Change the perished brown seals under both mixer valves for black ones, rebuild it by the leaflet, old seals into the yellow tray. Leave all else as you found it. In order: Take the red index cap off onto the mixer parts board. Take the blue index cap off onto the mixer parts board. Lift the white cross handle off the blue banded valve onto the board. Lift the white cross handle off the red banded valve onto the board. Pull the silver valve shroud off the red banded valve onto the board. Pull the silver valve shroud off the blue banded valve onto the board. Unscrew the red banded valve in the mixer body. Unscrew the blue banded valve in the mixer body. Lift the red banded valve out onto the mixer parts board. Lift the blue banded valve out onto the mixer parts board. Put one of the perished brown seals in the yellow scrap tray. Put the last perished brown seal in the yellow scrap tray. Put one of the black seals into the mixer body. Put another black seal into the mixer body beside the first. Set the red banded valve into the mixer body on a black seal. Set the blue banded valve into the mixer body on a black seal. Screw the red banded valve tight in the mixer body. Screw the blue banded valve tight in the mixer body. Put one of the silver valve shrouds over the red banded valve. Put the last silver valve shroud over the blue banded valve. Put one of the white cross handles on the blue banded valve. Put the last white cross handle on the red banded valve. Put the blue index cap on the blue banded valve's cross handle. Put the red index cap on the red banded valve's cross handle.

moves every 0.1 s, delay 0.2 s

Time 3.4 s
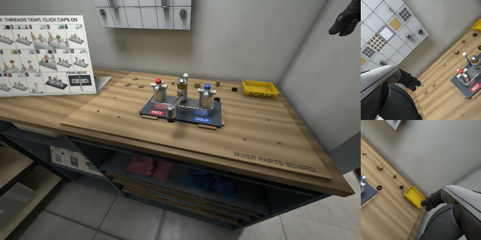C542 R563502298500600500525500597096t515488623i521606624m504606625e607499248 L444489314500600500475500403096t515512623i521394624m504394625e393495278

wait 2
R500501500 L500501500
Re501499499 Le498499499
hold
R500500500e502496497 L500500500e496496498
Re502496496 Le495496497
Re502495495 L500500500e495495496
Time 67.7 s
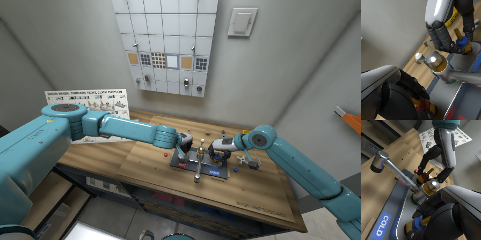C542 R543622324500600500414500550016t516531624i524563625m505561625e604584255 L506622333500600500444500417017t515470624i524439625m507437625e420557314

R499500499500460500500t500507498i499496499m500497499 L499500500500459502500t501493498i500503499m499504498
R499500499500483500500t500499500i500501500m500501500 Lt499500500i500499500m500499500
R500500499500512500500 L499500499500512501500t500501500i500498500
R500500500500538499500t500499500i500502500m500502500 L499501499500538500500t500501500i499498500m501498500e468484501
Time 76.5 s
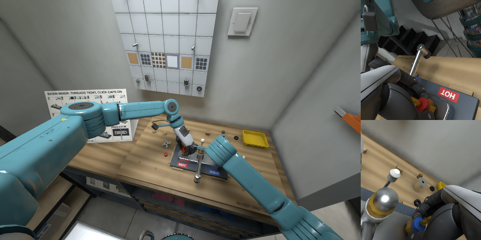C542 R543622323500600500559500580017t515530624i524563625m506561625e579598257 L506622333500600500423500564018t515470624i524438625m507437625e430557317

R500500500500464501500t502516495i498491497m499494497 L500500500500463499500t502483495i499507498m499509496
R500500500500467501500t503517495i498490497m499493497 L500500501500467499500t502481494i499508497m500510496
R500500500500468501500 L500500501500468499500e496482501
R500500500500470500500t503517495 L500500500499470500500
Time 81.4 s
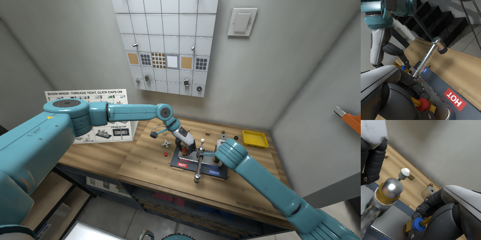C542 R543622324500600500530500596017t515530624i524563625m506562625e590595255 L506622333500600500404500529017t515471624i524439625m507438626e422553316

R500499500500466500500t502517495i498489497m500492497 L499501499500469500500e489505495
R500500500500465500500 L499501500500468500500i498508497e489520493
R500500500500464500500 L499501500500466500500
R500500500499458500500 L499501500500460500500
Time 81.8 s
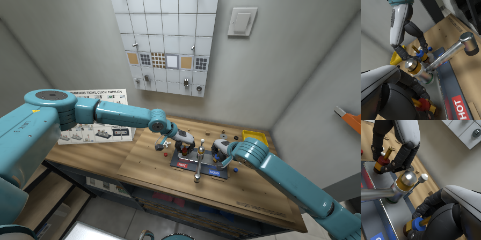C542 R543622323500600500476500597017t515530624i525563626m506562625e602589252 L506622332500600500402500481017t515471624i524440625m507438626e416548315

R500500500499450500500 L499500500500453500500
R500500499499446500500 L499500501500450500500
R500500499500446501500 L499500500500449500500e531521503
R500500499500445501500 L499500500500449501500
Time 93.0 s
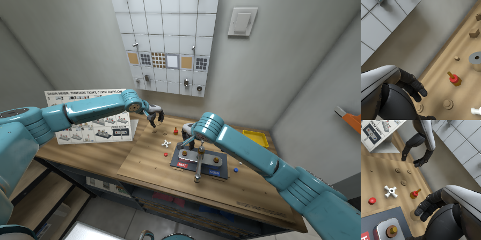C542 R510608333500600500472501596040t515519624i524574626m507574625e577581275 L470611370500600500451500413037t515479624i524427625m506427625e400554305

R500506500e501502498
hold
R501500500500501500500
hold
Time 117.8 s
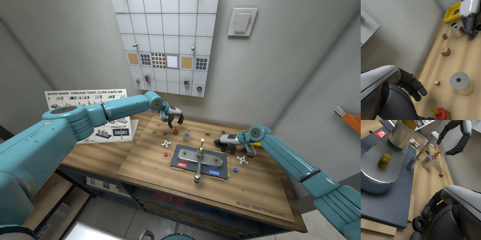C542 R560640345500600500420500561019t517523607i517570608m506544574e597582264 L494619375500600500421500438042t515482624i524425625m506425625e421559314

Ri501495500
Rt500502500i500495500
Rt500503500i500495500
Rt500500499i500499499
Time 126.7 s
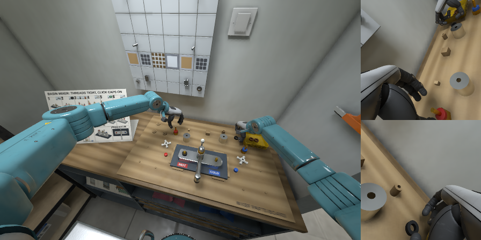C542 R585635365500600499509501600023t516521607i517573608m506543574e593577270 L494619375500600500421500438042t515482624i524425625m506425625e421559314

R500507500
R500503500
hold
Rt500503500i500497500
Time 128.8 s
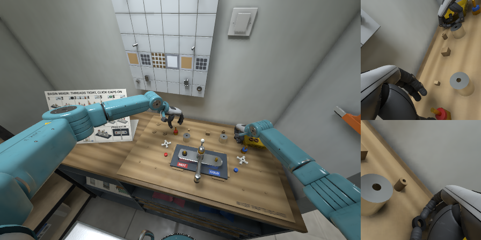C542 R585639365500600500509500600010t518529606i518563608m506544569e592578270 L494619375500600500421500438042t515482624i524425625m506425625e421559314

R486482486500494500500e518499489
R473486472499488500500
R464488463499484500500m500500497
R461487461500483500500
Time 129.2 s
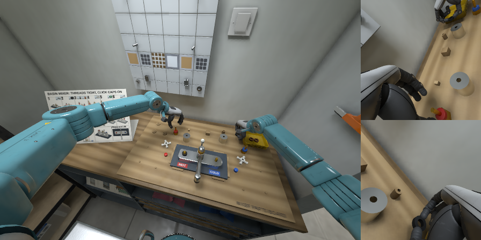C542 R582630363500600501505499600009t518529606i518563608m506544566e597577268 L494619375500600500421500438042t515482624i524425625m506425625e421559314

R460486460499483501500
R461486460499483501500m500501499
R461486461499483500500
R460487460499482500500
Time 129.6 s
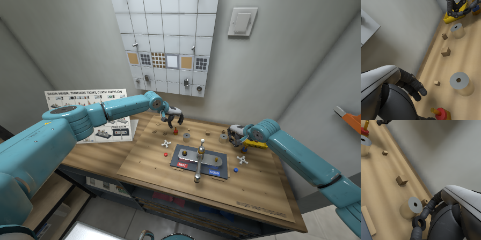C542 R567625347500600501482499598009t518529606i518563608m506544563e605580259 L494619375500600500421500438042t515482624i524425625m506425625e421559314

R460488461499482501500
R463492463499484501500e503500496
R476506476499489500500e501502497
R490517490
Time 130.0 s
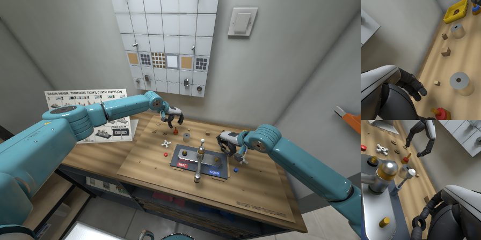C542 R550619330500600501457499590010t518529606i518563608m506545563e608580254 L494619375500600500421500438042t515482624i524425625m506425625e421559314

R497515498
R499506500
R500501500
hold
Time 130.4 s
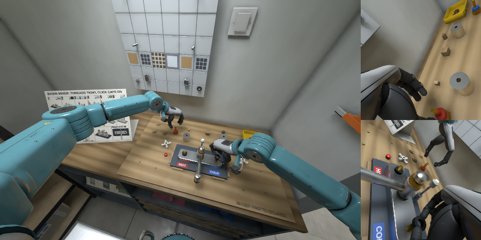C542 R543623324500600500449500586010t518529606i518563608m506545563e608582253 L494619375500600500421500438042t515482624i524425625m506425625e421559314

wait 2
R501500500
R501502500
R501503500
R500504500
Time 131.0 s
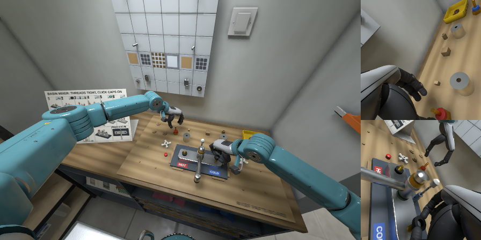C542 R543623324500600500449500586010t518529606i518563608m506545563e608582253 L494619375500600500421500438042t515482624i524425625m506425625e421559314

R500504500
R500505500
R500504500
hold
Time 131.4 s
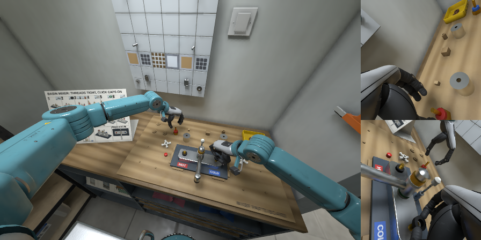C542 R544624324500600500449500586010t518529606i518563608m506545563e607583252 L494619375500600500421500438042t515482624i524425625m506425625e421559314

hold
hold
R500504500
R500509500
R500511500t498503499
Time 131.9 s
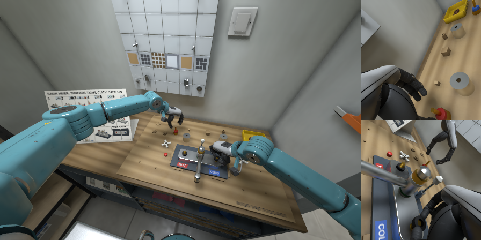C542 R544626324500600500449500586010t518529606i518563608m506545563e607583252 L494619375500600500421500438042t515482624i524425625m506425625e421559314

R500509500
R500505500
R500502500t499502499i501494498
Rt500501499i500498499
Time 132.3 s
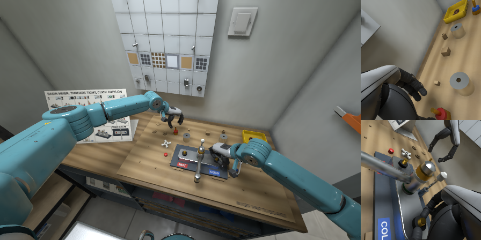C542 R544629324500600500449500586010t517529607i518563608m506545563e607584251 L494619375500600500421500438042t515482624i524425625m506425625e421559314

R500500500500499500500t501500500i500501500
Rt501498500
Rt500497500i500502500
Rt500497500i500502500
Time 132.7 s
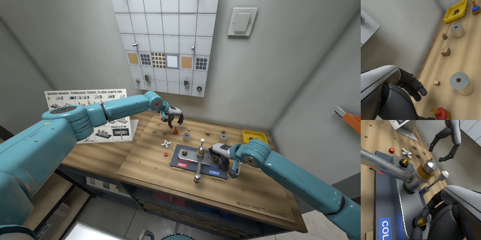C542 R544630324500600500448500586010t517529607i517564608m506545563e607584251 L494619375500600500421500438042t515482624i524425625m506425625e421559314

R500498500500501500500t499494500i499507500m500500502
R500489500t499494500i499507500m500499506
R500478500i499506499
R500470500500499500500m500500506
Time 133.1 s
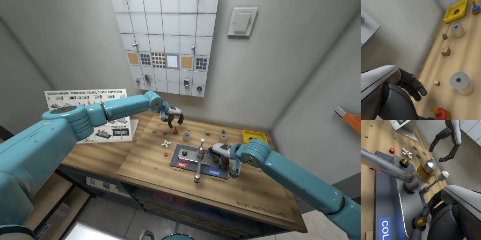C542 R544630324500600500449500586016t518525607i517567608m506545563e607584251 L494619375500600500421500438042t515482624i524425625m506425625e421559314

R503469501m500500506
R517481507500499500500m500500505
R533495515500499500500
R542502519500498500500
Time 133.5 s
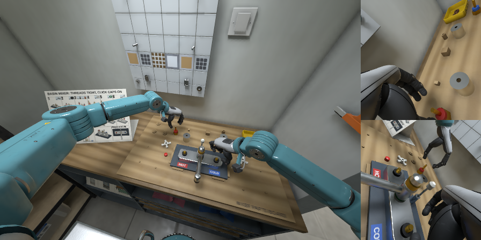C542 R544618324500600500448500586023t517520607i516573607m506544571e609580254 L494619375500600500421500438042t515482624i524425625m506425625e421559314

R544502519500498500500i500501500m500500501
R545502519500498500500
R545502520t500499499
R545502520500498500500
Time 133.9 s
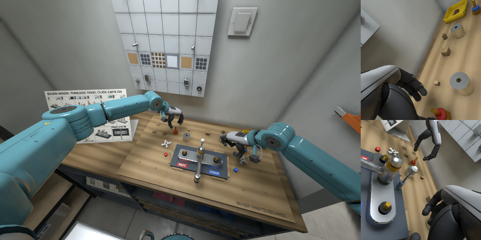C542 R560618331500600500446500584023t517520607i516573607m506544574e613576252 L494619375500600500421500438042t515482624i524425625m506425625e421559314

R542502519
R535502515500499500500
R525501511500499500500
R513501506
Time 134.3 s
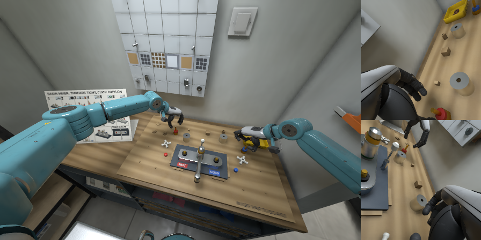C542 R577618338500600500444500583024t517520606i516574607m506544574e615572252 L494619375500600500421500438042t515482624i524425625m506425625e421559314

hold
R501500500
hold
hold
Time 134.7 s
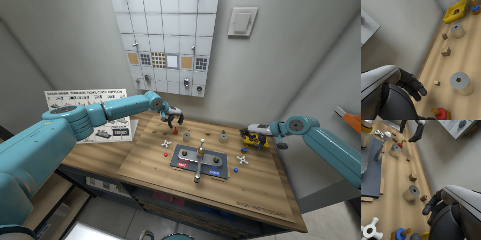C542 R586619342499600500443500582024t517519606i516574607m506544574e614571254 L494619375500600500421500438042t515482624i524425625m506425625e421559314

hold
Rt500500502i500501502m500500501
Rt501496508i500508510m499501511
Rt501486516i501519517m498511532
Rt500475516i503527514m499539547
Rt500473510i506522507m501559539
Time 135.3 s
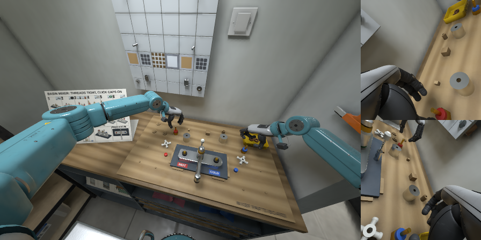C542 R586619342500600500443500582029t517517611i516579614m506543580e615571254 L494619375500600500421500438042t515482624i524425625m506425625e421559314

Rt499481502i506511501m502548520
Rt498491498i505503499m502530503
Rt498497499m501512499
hold
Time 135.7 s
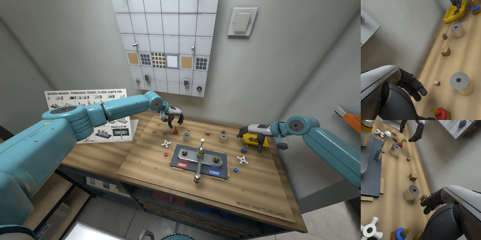C542 R586619342500600500443500582096t517489624i522605625m506598626e615571254 L494619375500600500421500438042t515482624i524425625m506425625e421559314

hold
Ri500501500
hold
R500501500t500505501i500495501m500494500 L500503500
R500504500 L500509500500501500500
R500507500t500509501i500491501m500490500 L500514500
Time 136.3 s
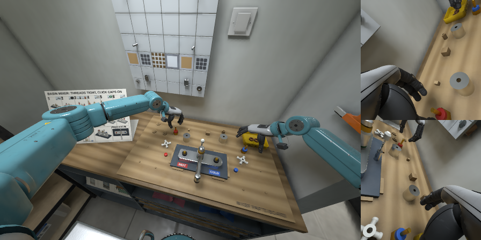C542 R586619342500600500443500582096t515487623i524606624m507606625e615571254 L494619375500600500421500438042t515482624i524425625m506425625e421559314

R500508500t500507500i500493500m500494500 L500517499500501500500
R500507499t500511500i500489500m500491500 L500518499500501500500
R500507499t500506500i500494500 L501519499500501500500
R500507500t500509500i500491500m500490500 L500518500
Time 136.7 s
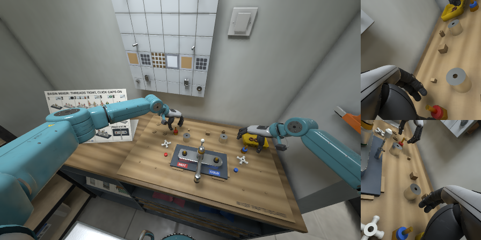C542 R586621342500600500443500582086t516496624i524597625m507597625e614572254 L494624375500600500421500439042t515482624i524425625m506425625e422561314

R499507500t500507500m500495500 L500515500
R499507500t500511500i500489500m500491500 L500513500
R500507499t500511500i500494500m500489500 L500510500
R500511499t500510500i500495500m500489500 L500508500
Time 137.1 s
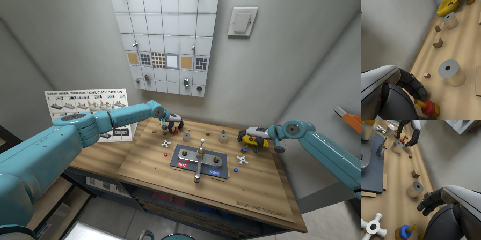C542 R586624342500600500443500582066t516506624i524587625m507588625e613573254 L494632375500600500420500440042t515482624i524425625m506425625e424565313

R500517500t500504500i500495500m500495500
R500520500t500503500i500495500m500497500
R500518500t500501500i500499500
R500513500t500508499i500497500m500495499
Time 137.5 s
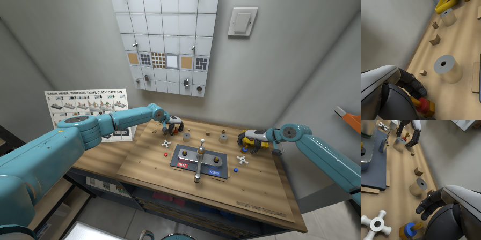C542 R586629342500600500443500582047t516516624i524579625m507577625e612575254 L494635375500600500420500440042t515482624i524425625m506425625e426567313

Rt499500500i500499500m500499500
Rt500507499i500495499m500496499
R500500500t500498501i500499500m500502501
Rt500503500i500496500m500496500 Lt500495500i500505500m500505500
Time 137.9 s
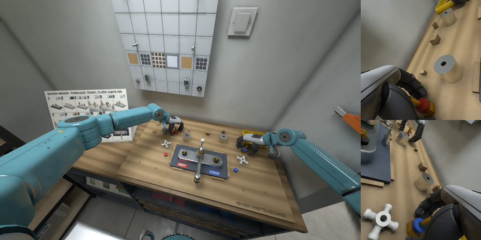C542 R586635342500600500443500582039t515521624i524576625m507574625e611578254 L494635375500600500420500440042t515482624i524425625m506425625e426567313

Rt500502501i500497501m500496501
Rt500504500i500496500 Lt500495500i500505500m500505500
Rt500504500i500496500m500495500 Lt500496500i500505500m500505500
Rt500504500i500495500m500495500 Lt500496500i500505500m500505500
Rt500504500m500495500 Lt500496500i500505500m500505500
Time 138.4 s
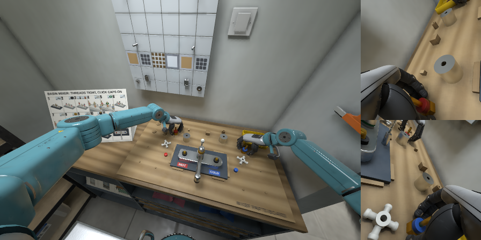C542 R586635342500600500443500582032t515523624i524571625m507570625e611578254 L494635375500600500420500440033t515477624i524430625m506429625e425567313

Rt500504500i500496500m500495500 Lt500496500i500505500m500505500
Rt500504500i500495500m500495500 Lt500496500i500505500m500505500
Rt500499500i500495500m500497500 Lt500501500i500505500m500505500
Ri500495500m500500499 Lt500499500i500501500m500501500
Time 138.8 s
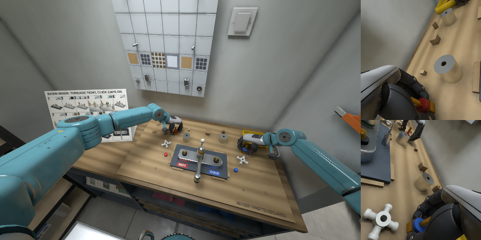C542 R586635342500600500443500582023t516527624i524566625m507564625e611578254 L494635375500600500420500440023t515473624i524435625m506435625e425567313

Rt500501500i500499500m500498499 Lt501492498i499503499m500503498
Rt500510498i500498499m500496498 Lt502483496i499505498m500505497
Rt501516496i499496498m499493498 Lt502479493i498509497m500508496
Rt501514496 Lt502481494
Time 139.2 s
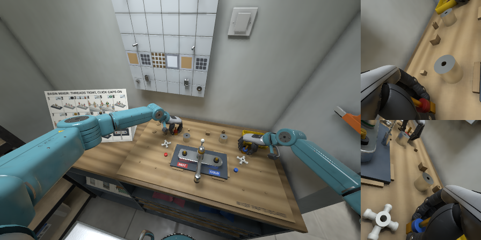C542 R586635342500600500443500582021t515526625i524562626m507563625e611578254 L494635375500600500420500440020t515473625i524438626m506438625e426567313

Rt501514496i499495498m499492497 Lt501481494i498511496m499509496
Rm500492497
hold
Ri499494499
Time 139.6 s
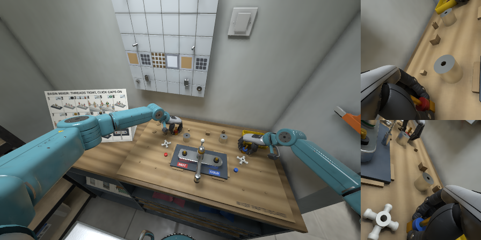C542 R586635342500600500443500582018t516530624i524562625m506562625e611578254 L494635375500600500420500440017t515470624i523438625m507438625e426567313

hold
hold
Rt500514496i499494498m500491497
L500499500
